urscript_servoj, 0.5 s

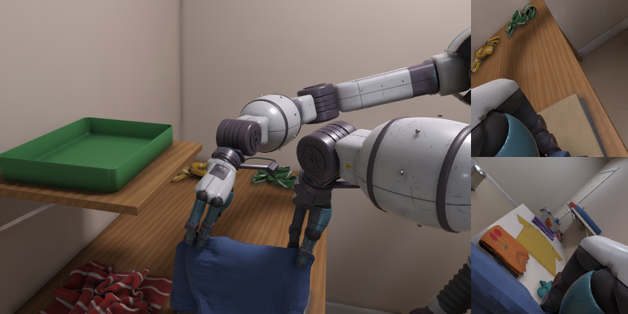R joints 88 1 -84 75 74 -33 -21, 692 405 229, 26 30 -92, 1 95 32, 3, tips 22 36 153, 29 58 153, 7 60 154. L joints 36 85 -31 125 92 -60 -48, 483 381 220, 12 23 -97, -20 96 20, 2, tips 20 -37 153, 29 -59 154, 6 -60 154. Torso joints 526. Base. Camera 468 1104 669, 20 -92 -33, -97 -23 4
servoj([1.5321, 0.0231, -1.4715, 1.3172, 1.2984, -0.5801, -0.3617]) # right
rq_move(249) # right
set_thumb([0.022, 0.036, 0.153]) # right
set_index([0.029, 0.058, 0.153]) # right
set_middle([0.007, 0.060, 0.154]) # right
servoj([0.6328, 1.4870, -0.5365, 2.1884, 1.6077, -1.0479, -0.8407]) # left
rq_move(251) # left
set_thumb([0.020, -0.037, 0.153]) # left
set_index([0.029, -0.059, 0.154]) # left
set_middle([0.006, -0.060, 0.154]) # left
set_torso([0.526])
set_base([0.000, 0.000, 0.0000])

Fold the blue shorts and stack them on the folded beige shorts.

servoj([1.4447, 0.1155, -1.4603, 1.3645, 1.3817, -0.4693, -0.4908]) # right
rq_move(255) # right
set_thumb([0.025, 0.070, 0.141]) # right
set_index([0.028, 0.038, 0.144]) # right
set_middle([0.007, 0.050, 0.148]) # right
servoj([0.6765, 1.3186, -0.5936, 2.2264, 1.3575, -1.2060, -0.6922]) # left
rq_move(255) # left
set_thumb([0.026, -0.072, 0.140]) # left
set_index([0.028, -0.038, 0.144]) # left
set_middle([0.007, -0.049, 0.148]) # left
